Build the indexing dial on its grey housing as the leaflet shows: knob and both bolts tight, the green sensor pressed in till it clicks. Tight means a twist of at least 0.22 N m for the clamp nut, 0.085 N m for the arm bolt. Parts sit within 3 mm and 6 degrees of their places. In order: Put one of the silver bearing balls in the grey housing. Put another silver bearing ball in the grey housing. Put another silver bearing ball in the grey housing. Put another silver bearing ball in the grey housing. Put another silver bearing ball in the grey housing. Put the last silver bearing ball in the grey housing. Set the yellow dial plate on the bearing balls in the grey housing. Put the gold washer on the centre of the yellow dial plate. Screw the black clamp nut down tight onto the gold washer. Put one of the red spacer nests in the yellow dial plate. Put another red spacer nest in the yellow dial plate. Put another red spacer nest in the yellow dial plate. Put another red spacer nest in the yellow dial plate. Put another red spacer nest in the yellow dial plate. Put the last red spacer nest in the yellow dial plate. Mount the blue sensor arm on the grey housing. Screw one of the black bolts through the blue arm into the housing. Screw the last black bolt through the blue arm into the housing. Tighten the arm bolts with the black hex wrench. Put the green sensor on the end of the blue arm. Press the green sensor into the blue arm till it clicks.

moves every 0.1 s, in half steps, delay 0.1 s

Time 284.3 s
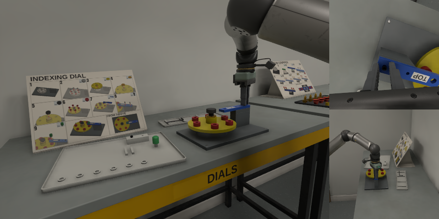C513 R583541432500600500439500421019e549473349

R500498500500400500500
R500498500500398500500
R500500500500398500500e524466497
R500500500500396500500
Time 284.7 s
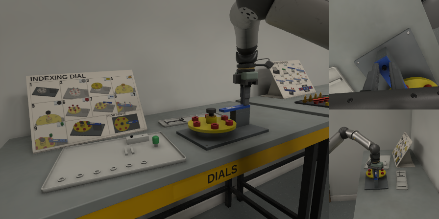C513 R583541432500600500519500402019e554464348

R500500500500396500500
R502498501500398500500e527468500
R500500500500398500500
R498500501500396500500
